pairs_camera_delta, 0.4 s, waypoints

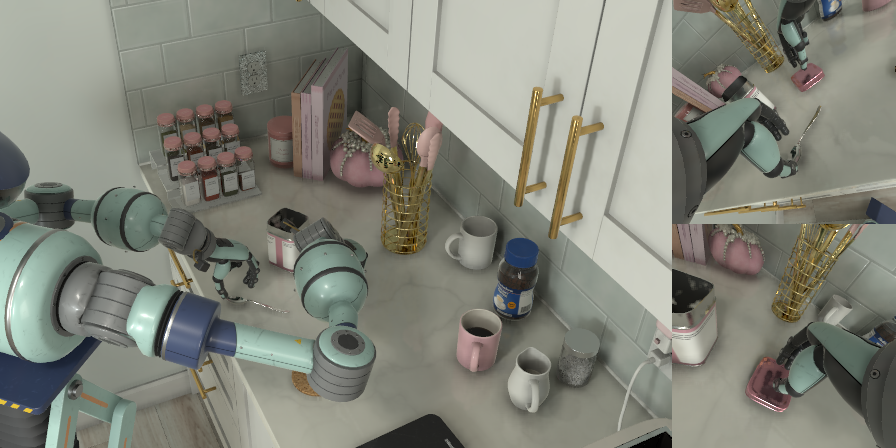R 7 112 1718, -12 70 70, 75 -40 53, 22, tips 15 28 124, 24 65 126, 6 66 125, -10 40 66. L -207 131 1702, 0 79 62, -79 38 -48, 44, tips 15 -18 125, 23 -77 125, 6 -76 125, -10 -40 66. Camera 1197, 0 -79 -61

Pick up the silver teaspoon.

R: position x=+0 y=+0 z=+0 rotation rx=-0.1 ry=+0.3 rz=-0.2 grip=-1 thumb thumb_x=+0 thumb_y=+0 thumb_z=+0 index index_x=+0 index_y=+0 index_z=+0 middle middle_x=+0 middle_y=-1 middle_z=+0 ring ring_x=+0 ring_y=+1 ring_z=+0 | L: position x=+1 y=+0 z=+5 rotation rx=-2.4 ry=-7.8 rz=-7.1 grip=-16 thumb thumb_x=+0 thumb_y=-7 thumb_z=+0 index index_x=+0 index_y=+10 index_z=+0 middle middle_x=+0 middle_y=+10 middle_z=+0 ring ring_x=+0 ring_y=+0 ring_z=-1
